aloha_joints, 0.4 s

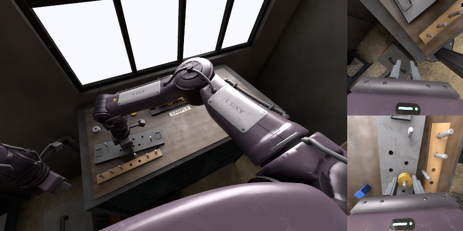R joints 89 -8 -115 67 -66 8 67, 472 81 48, 0 0 -100, -98 -17 0, 38. L joints 112 74 -130 123 -71 -5 -85, 362 319 107, 0 0 -100, -66 -75 0, 23. Torso joints 838. Base. Camera 127 -21 662, 58 -20 -79, -32 -95 0
[1.963, 1.283, -2.267, 2.148, -1.242, -0.082, -1.475, 0.21, 1.549, -0.140, -2.014, 1.173, -1.151, 0.144, 1.175, 0.35, 0.838, 0.000, 0.000, 0.000]

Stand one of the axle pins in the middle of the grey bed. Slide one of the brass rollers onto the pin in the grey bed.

[1.963, 1.283, -2.267, 2.148, -1.242, -0.082, -1.475, 0.21, 1.548, -0.139, -2.015, 1.173, -1.151, 0.144, 1.174, 0.45, 0.838, 0.000, 0.000, 0.000]
